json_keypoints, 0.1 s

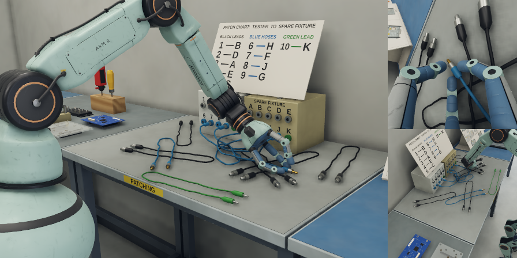R 538 -260 19, 9 -78 -61, -5 61 -79, 23, tips 0 -20 147, 17 8 146, -17 9 146. Base. Camera -370 -846 415, 67 69 -26, 71 -70 -4
{"arm": {"points": [527.3, -165.7, 93.0, 538.8, -272.8, 36.0, 536.6, -246.7, 2.4], "thumb": [0.0, -19.5, 146.6], "index": [17.0, 8.2, 145.9], "middle": [-17.2, 9.2, 146.3]}, "base": [0.0, 0.0, 0.000]}

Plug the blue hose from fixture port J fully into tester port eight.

{"arm": {"points": [527.8, -164.8, 94.0, 539.3, -273.1, 38.5, 536.9, -244.5, 1.8], "thumb": [0.0, -19.6, 146.6], "index": [18.7, 14.0, 147.8], "middle": [-17.6, 11.4, 146.6]}, "base": [0.1, 0.1, 0.000]}
